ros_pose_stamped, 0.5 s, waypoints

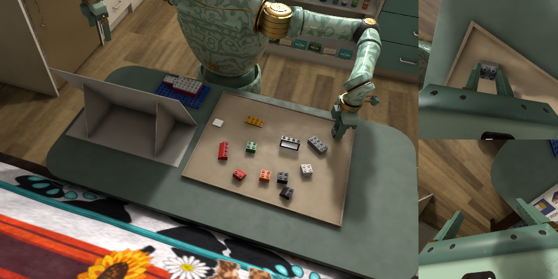R 455 -332 183, 0 0 -100, 35 94 0, 110. L 329 585 26, 0 -1 -100, 88 48 0, 30. Base. Camera 1272 590 957, -56 -31 -77, -50 87 2
right_pose: {position: {x: 0.4548, y: -0.3321, z: 0.1830}, orientation: {x: 0.175, y: 0.985, z: 0.000, w: 0.002}}
right_gripper: {position: 0.1100}
left_pose: {position: {x: 0.3289, y: 0.5854, z: 0.0262}, orientation: {x: 0.511, y: 0.860, z: -0.002, w: 0.002}}
left_gripper: {position: 0.0304}
base: {forward: 0.0000, left: 0.0000, turn_left: 0.000}

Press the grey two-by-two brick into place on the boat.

right_pose: {position: {x: 0.4551, y: -0.3323, z: 0.1828}, orientation: {x: 0.175, y: 0.985, z: 0.000, w: 0.001}}
left_pose: {position: {x: 0.3349, y: 0.5773, z: 0.0524}, orientation: {x: 0.522, y: 0.853, z: -0.003, w: 0.001}}
left_gripper: {position: 0.0000}
